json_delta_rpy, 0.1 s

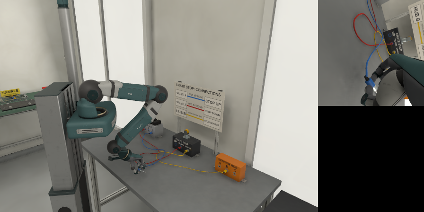R 273 58 854, 33 -30 -90, 66 75 0, 3, tips 18 34 106, 18 57 107, 7 45 62. Base. Camera 276 -1020 1625, 9 94 -33, 100 -10 -1

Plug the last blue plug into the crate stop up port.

{"arm": {"position": {"x": -0.3, "y": 0.1, "z": 3.9}, "grip": 0.00}}
